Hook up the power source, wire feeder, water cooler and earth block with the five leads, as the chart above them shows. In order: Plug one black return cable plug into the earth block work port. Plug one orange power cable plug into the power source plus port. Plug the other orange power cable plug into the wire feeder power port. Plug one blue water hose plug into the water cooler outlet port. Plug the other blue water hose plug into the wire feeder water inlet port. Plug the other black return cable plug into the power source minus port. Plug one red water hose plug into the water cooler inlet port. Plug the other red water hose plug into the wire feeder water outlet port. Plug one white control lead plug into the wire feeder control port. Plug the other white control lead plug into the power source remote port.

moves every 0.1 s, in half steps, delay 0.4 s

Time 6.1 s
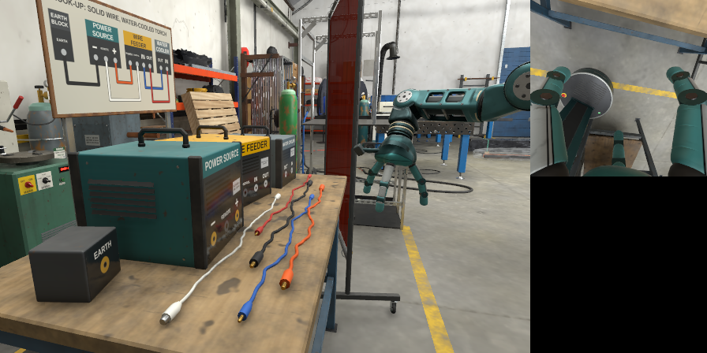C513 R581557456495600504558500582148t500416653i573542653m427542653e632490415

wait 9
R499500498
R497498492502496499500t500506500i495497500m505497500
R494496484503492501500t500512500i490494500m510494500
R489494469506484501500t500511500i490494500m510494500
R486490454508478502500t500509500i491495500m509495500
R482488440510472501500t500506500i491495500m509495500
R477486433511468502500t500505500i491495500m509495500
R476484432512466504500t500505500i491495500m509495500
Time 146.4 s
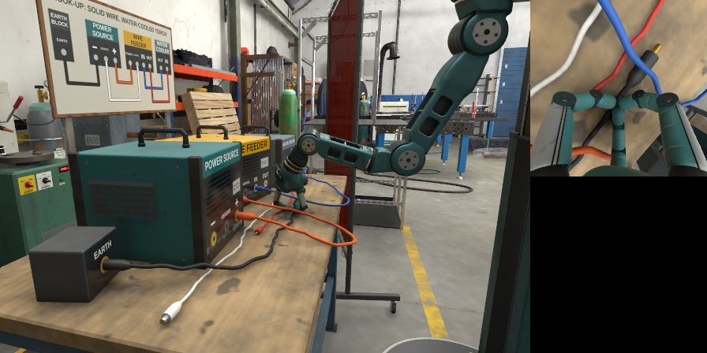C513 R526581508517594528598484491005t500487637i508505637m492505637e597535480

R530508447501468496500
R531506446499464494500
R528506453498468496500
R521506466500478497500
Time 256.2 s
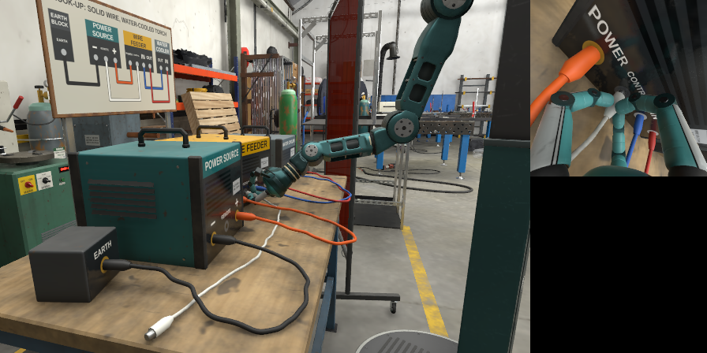C513 R489569518426545550530455584009t500483639i503502631m485509638e599515496

R498500502t500509493i501501501m511494492
R498500500t500501496i509505504m503498496
R500500500502500502500t500496498i514508505m498501498
R502504500504496506500t500496499i513508505m497502499
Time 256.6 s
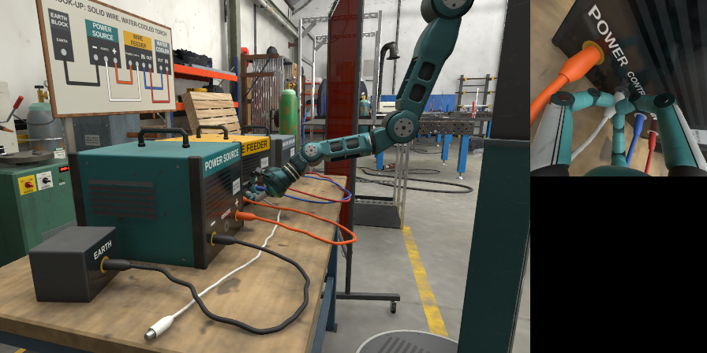C513 R489569518426545550530455584009t500483639i503502631m485509638e599515496

R504510496506490510500t500496499m496502499
R508514494508486512500t500497499
R508512496508486510500t500497499m499501500
R506506498504492506500
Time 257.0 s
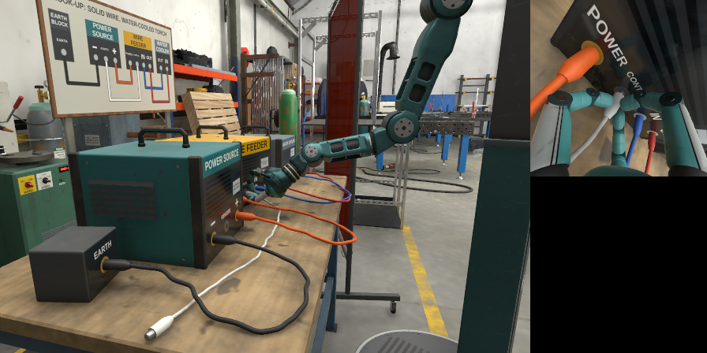C513 R489569518425543550530455584018t500481637i512507635m484509636e600515496

Rt500500501
Rt500502501
R500500502t500503500i498499500m502499500
Rt500505500i496498500m504498500
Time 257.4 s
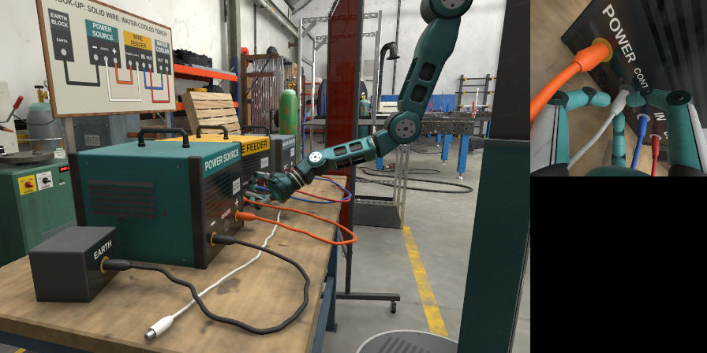C513 R490572517418535545526453584027t500478636i518510636m481511636e601515497

Rt500505500m504498500
Rt500504500i496497500m504498500
Rt500504500i496497500m504498500
Rt500499500i500500499m504498500
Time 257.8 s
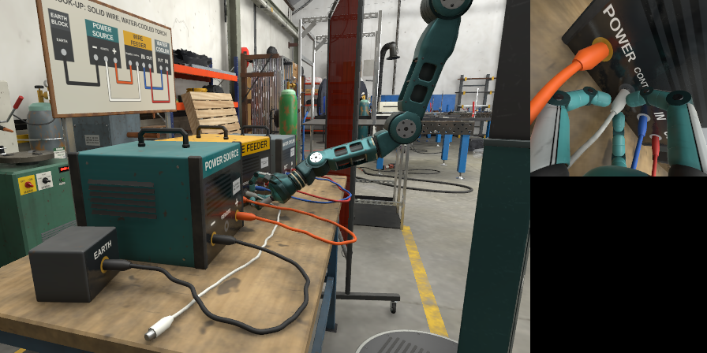C513 R490572518418534545526453584025t500479636i517510636m482510636e602515497

Rm504498500
Rt500504497i493496495m505497496
Rt500512493i485491490m513492489
Rt500514490i481489486m516491485
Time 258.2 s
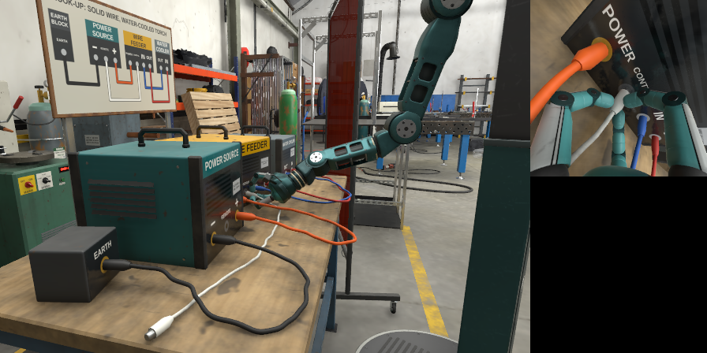C513 R490571518417534545526453584016t500483637i514508637m486508637e602515497

Rt500515489i479488483m518490483
Rt500516488i477487480m521488480
Rt500518486i475486477m523487477
Rt500520484i474485474m525486474
hold
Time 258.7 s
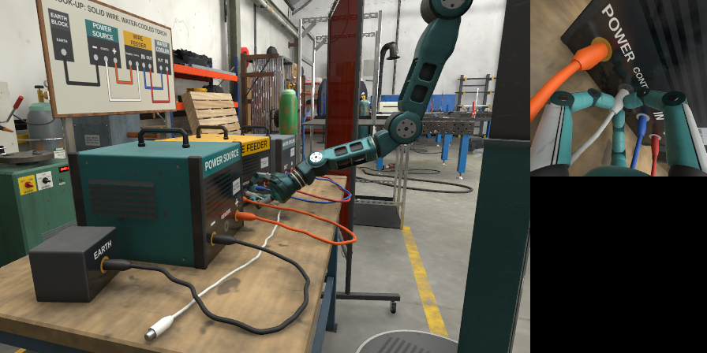C513 R490571518417534545526453584014t500484636i514508636m488507636e602515497

R498502500i474485475
R494498502494498490500i474486476m525486473
R492494504489496480500i475486478
R486492507493496484500
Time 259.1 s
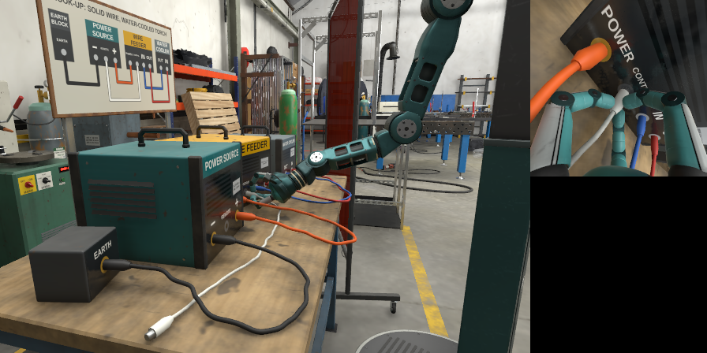C513 R491571518417534545527453584013t500485636i513508635m488507636e602515497

R482496509
R478496511
R473496513i475487480
R471496515
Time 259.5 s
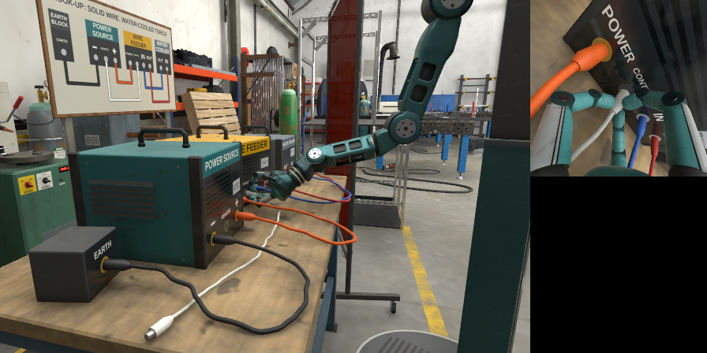C513 R490571518419542542522455586013t500485636i513507634m488507636e601515497

R473496513
hold
hold
R486500507
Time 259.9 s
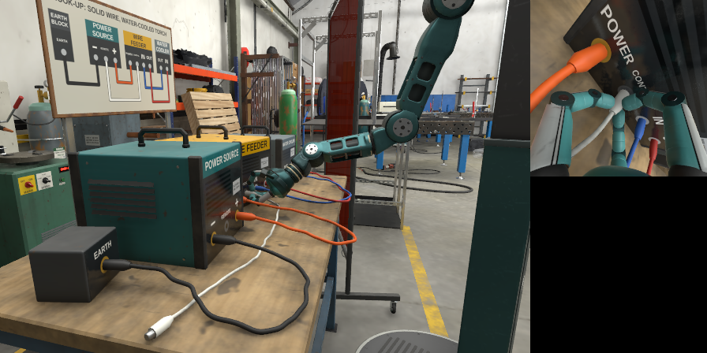C513 R489570518420545541520455587013t500485636i512507633m488507636e599515498

R494500502
R496502502i475486479m525486474
hold
hold
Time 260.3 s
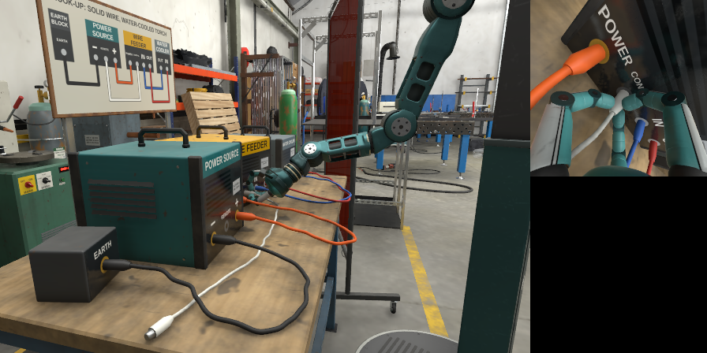C513 R489570518421545541519455587013t500485636i512507633m488507636e598514498

R498500502
R500500500
Rt500519484i477486479m524486475
R496500502t500513490i483490487m518490484
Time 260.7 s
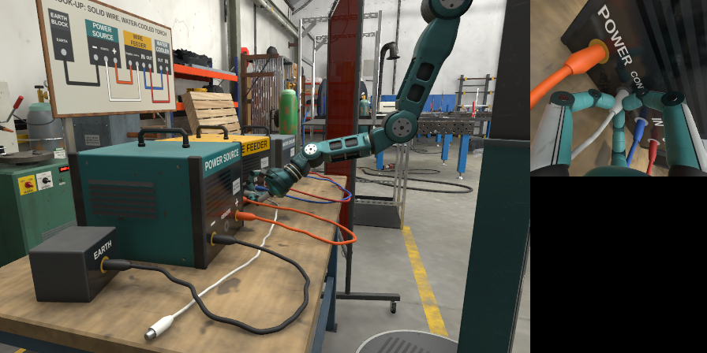C513 R489570518420544541520455587013t500485636i512507633m488507636e599515498

Rt500505497i493496497m507496496
Rt500499500i499500500m500500501
Rt500499500i501500500m499501500
Rt500498500i502501500m498501500
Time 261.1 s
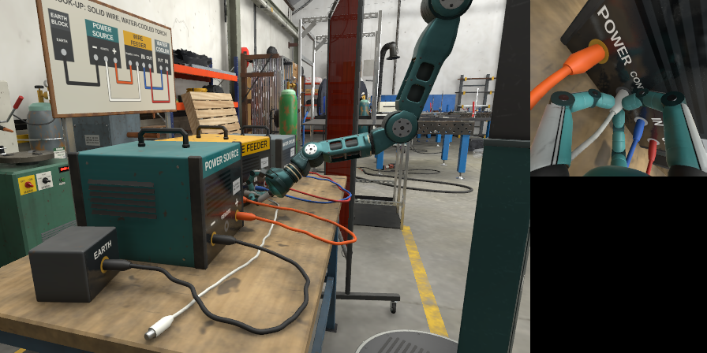C513 R489570518420544541520455587013t500485636i512507634m488507637e600515498

Rt500498499i502501500m498501499
Rt500494500i506503501m494504500
Rt500492499i507504501m491505499
Rt500494501i506504502
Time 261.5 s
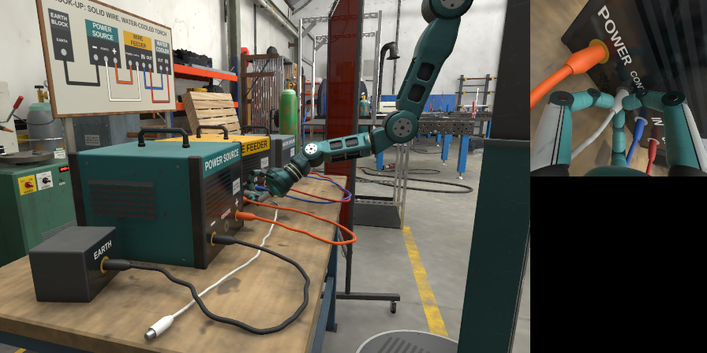C513 R489570518420544541520455587014t500483637i512507634m487508637e600515498

Rt500497500m497502500
hold
hold
Rt500501500
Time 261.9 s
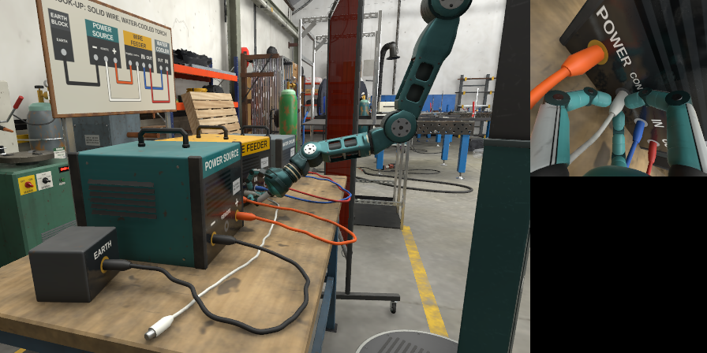C513 R488570519420544541520455587026t500478636i517510635m482511637e599515498

R500500500
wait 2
R504492498
R510482494
R518468489
R527456483
R535446471500496498500
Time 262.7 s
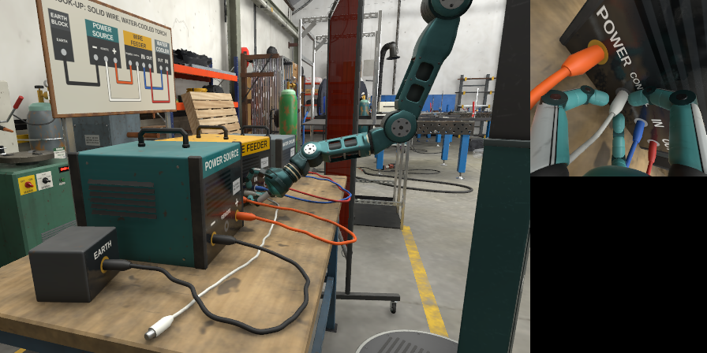C513 R489570519420544541520455587032t500476636i521512636m478512637e599515498

R542442458500492494500
R546448442502488492500
R551456432502484490500
R553464426502482488500
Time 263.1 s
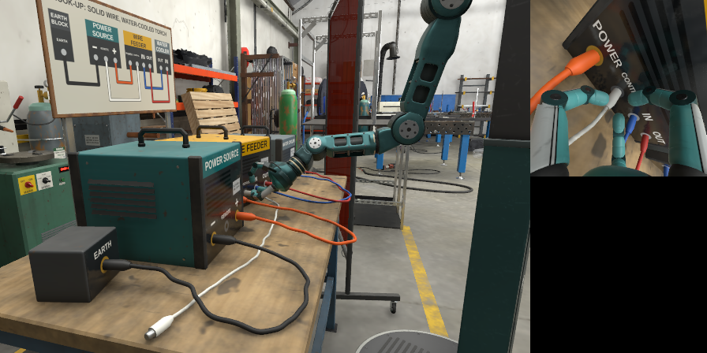C513 R492564516420544541520455587032t500476636i521512636m478512637e605516496

R551466422503482486500
R549460424504482488500
R545454432504484490500
R536450443502486490500
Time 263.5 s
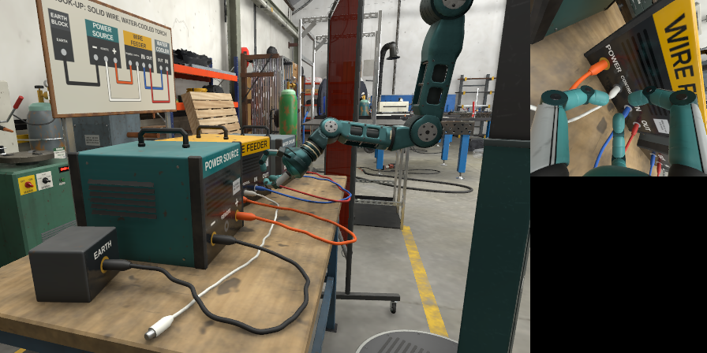C513 R503552504420549534509453588032t500476636i521512636m478512637e616518494

R528452453502488492500
R519464469502492494500
R511476480
R504488490500498498500
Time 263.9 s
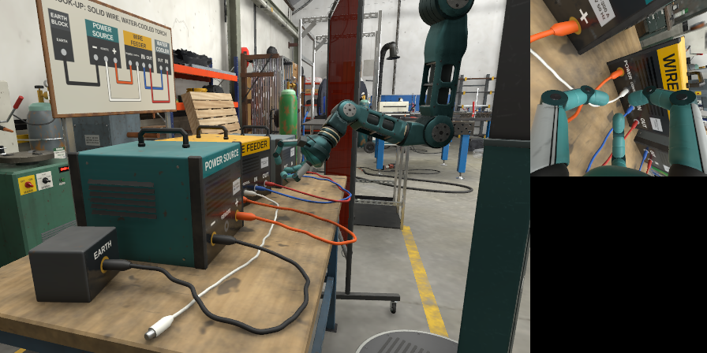C513 R514544488421555526494450587032t500476636i521512636m478512637e622518493

hold
hold
hold
hold
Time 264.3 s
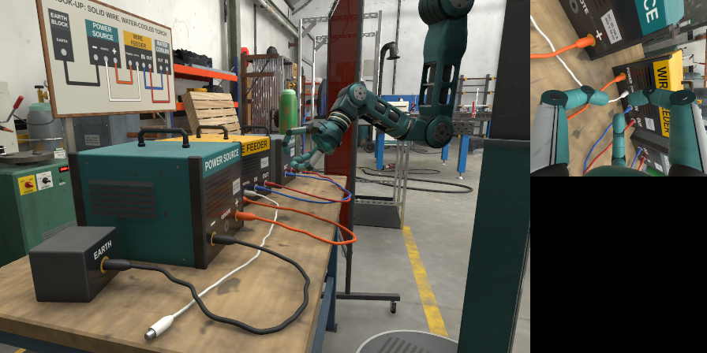C513 R518536481422558522487450585032t500476636i521512636m478512637e621518493

hold
R498500500
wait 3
B500500503
B500500512
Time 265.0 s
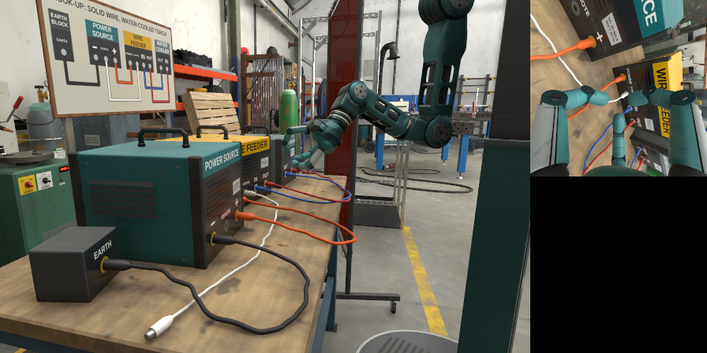C513 R518535480422559521486450585032t500476636i521512636m478512637e621518493

B500500524
R500500498 B500500536
R500500496 B500500547
B500500557
B500500565
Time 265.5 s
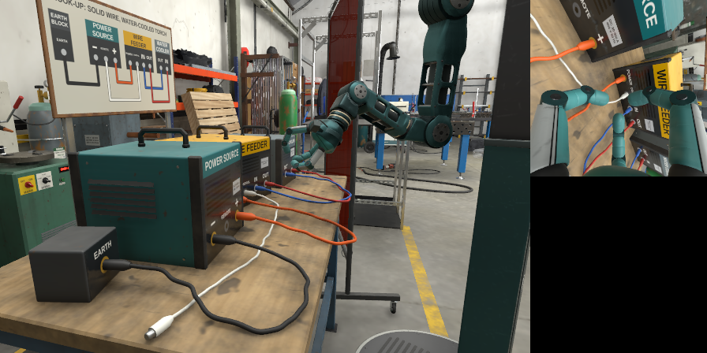C513 R518535478422559520485450585032t500476636i521512636m478512637e621518493

B500500570
B500500574
R501500498 B500500576
B500500576
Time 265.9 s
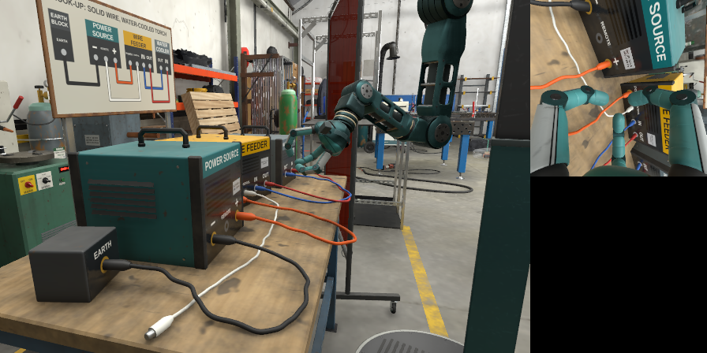C513 R520535462420559510473450582032t500476636i521512636m478512637e619518490

B500500574
B500500569
B500500563
B500500555
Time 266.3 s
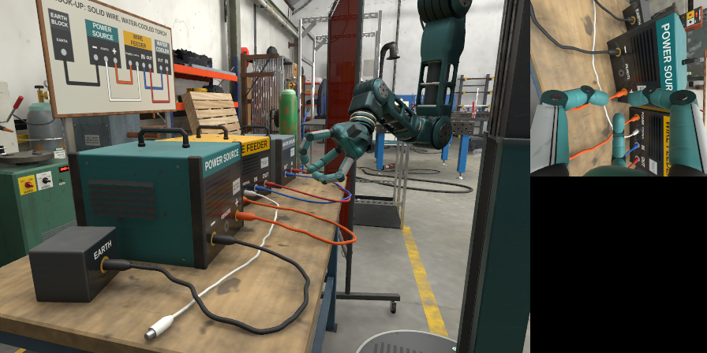C513 R527535436419559492456450574032t500476636i521512636m478512637e617518486

R499500502 B500500546
B500500534
R499500502 B500500522
B500500510
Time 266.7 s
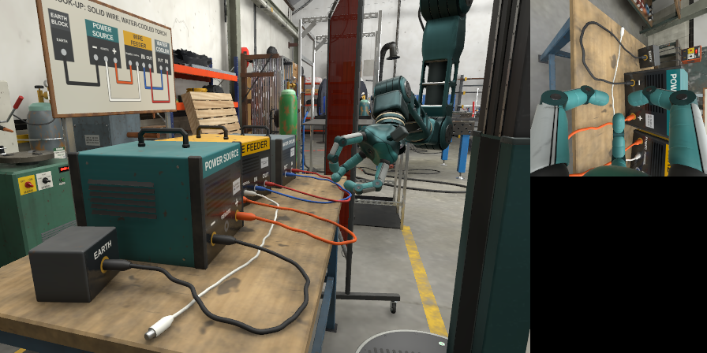C513 R538535413423559475441450563032t500476636i521512636m478512637e616518482

R497498503 B505500502
B516500499
R497500500 B530500499
B542500500
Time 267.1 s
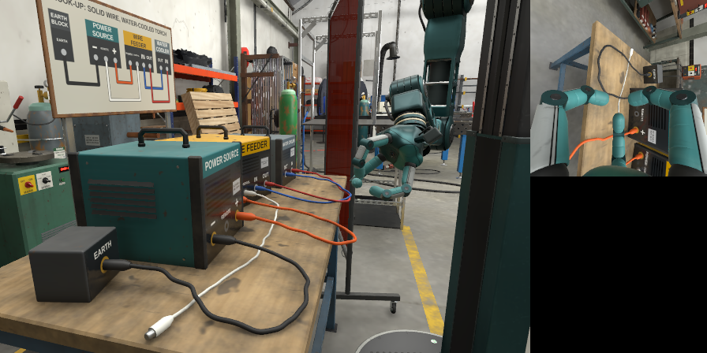C513 R546535403426559466434450556032t500476636i521512636m478512637e616518479

B551500500
R492504500 B557500500
B561500500
B562500500
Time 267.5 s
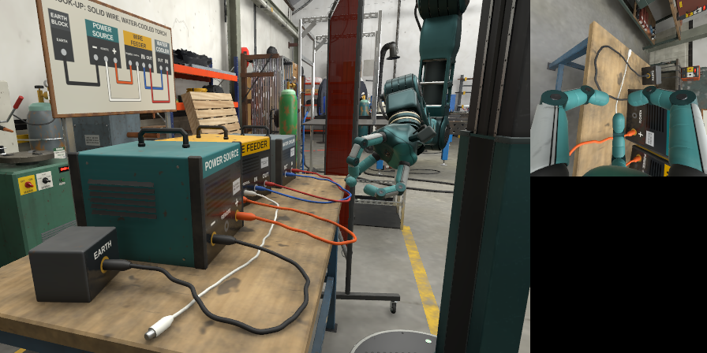C513 R541534403426558466435449556032t500476636i521512636m478512637e610518479

B560500500
B554500500
B545500500
B534500500
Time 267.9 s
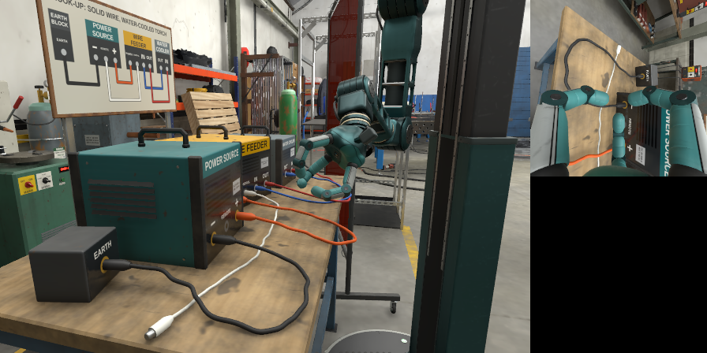C513 R515535404426559466434450556032t500476636i521512636m478512637e585518480

B522500500
B509500500
hold
hold
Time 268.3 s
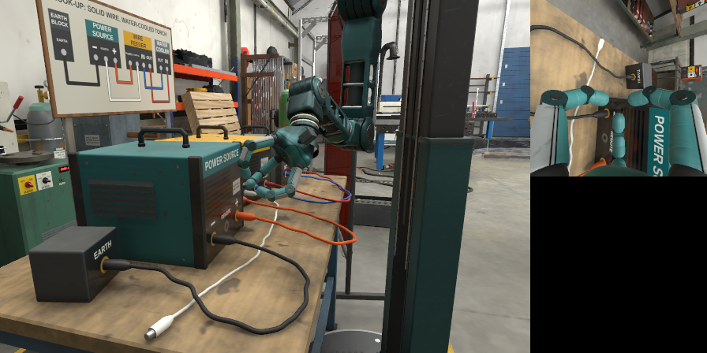C513 R491535405427559466434450556032t500476636i521512636m478512637e562518481

hold
hold
hold
R499504501
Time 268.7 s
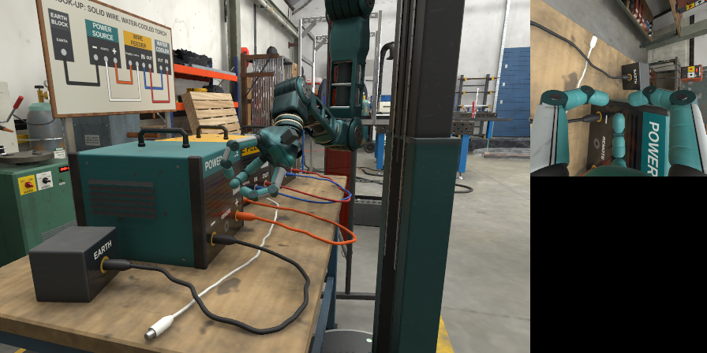C513 R486535405427559466434450556032t500476636i521512636m478512637e556518481

R503514500e500516500
R503530500e499532499
R500544500e500542500
R497552500e503542503
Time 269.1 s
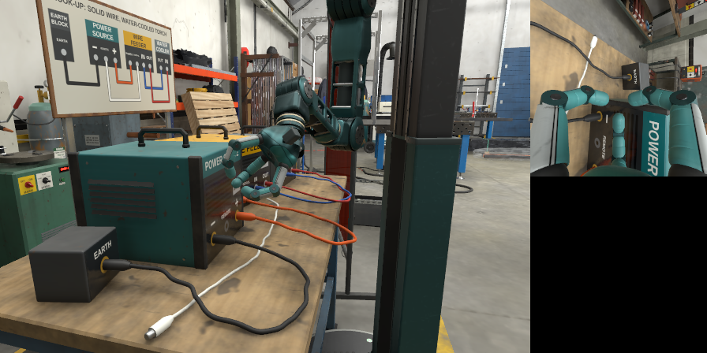C513 R486535405426559466434450556032t500476636i521512636m478512637e556518481

R497552500e503542503
R500542500e500542500
R503538500e500542500
R501540499e500542500
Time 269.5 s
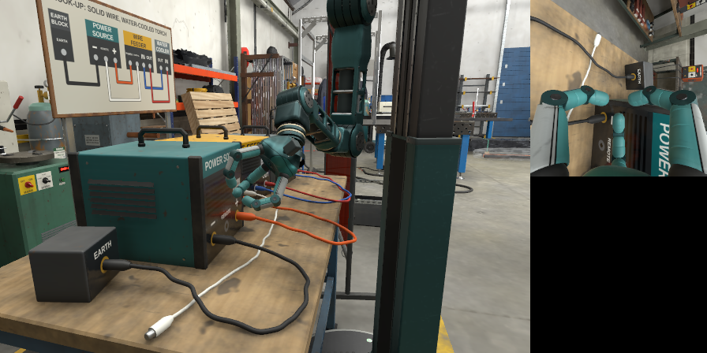C513 R486541405426558466434450556032t500476636i521512636m478512637e556524482

R500540500e500542500
R499538501e499542499
R499528501e496542496
R500514500e497524497
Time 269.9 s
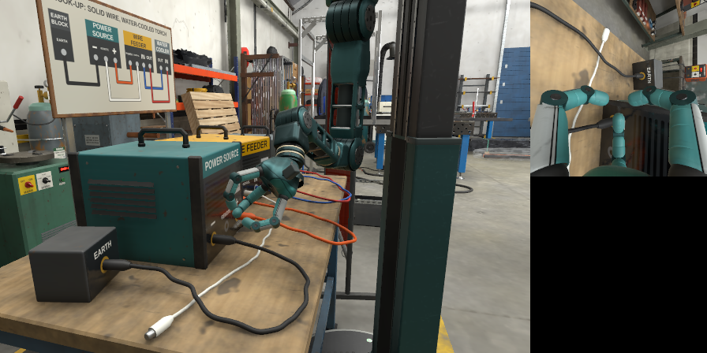C513 R486552405426559466434450556032t500476636i521512636m478512637e557533482

hold
hold
hold
hold
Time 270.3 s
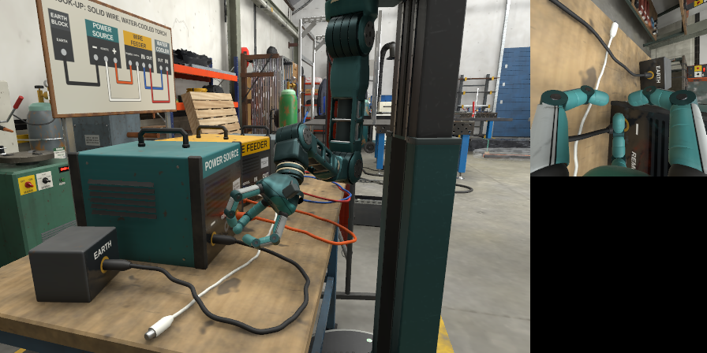C513 R486560405426559466434450556032t500476636i521512636m478512637e556542482

hold
E488500
E463500
E429500
E397500
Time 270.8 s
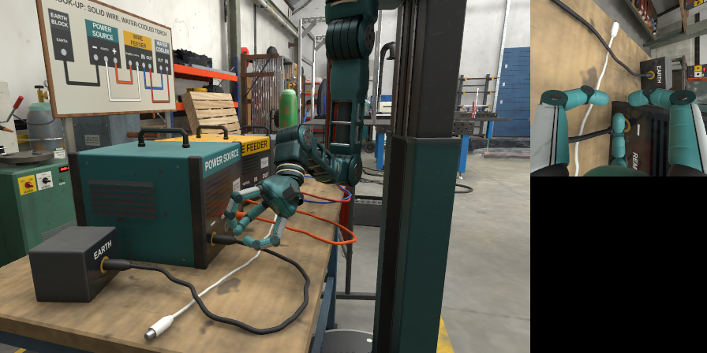C513 R486560405426559466434450556032t500476636i521512636m478512637e556543481

E374500
E363500
E366500
E382500
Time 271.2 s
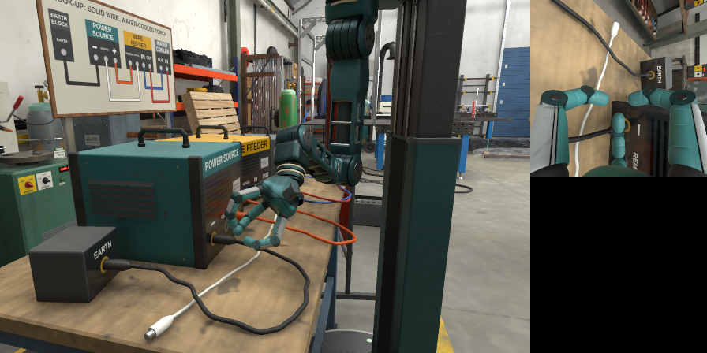C513 R486560405426559466434450556032t500476636i521512636m478512637e556543481

E410500
E446500
hold
hold
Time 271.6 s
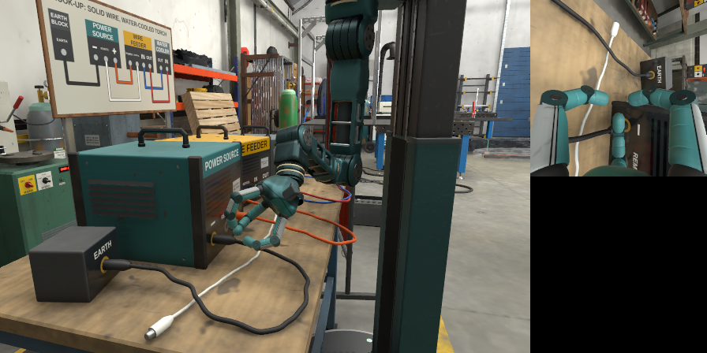C513 R486560405426559466434450556032t500476636i521512636m478512637e556543481

hold
hold
hold
hold
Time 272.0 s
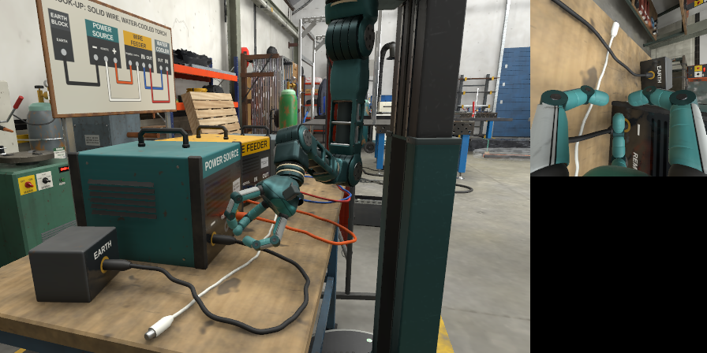C513 R486560405426559466434450556032t500476636i521512636m478512637e556543481

R495496489502498499500
R487492475504494499500
R475488455505490496500
R466486437509486495500
R457490421513484494500
R452500412513482494500
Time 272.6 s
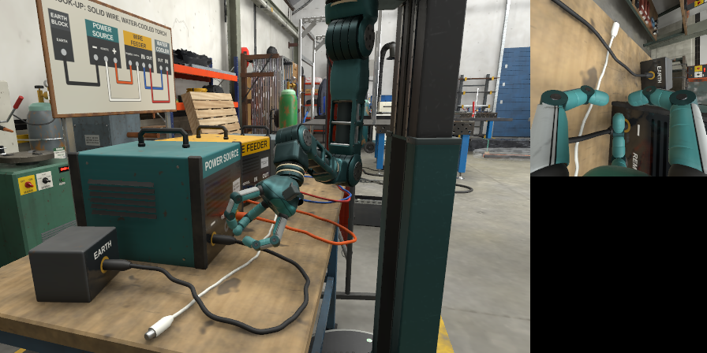C513 R486560404427559466434450555032t500476636i521512636m478512637e555543480

R453518413513482496500
R458536423512482497500
R465548435510484497500
R473552449508488498500
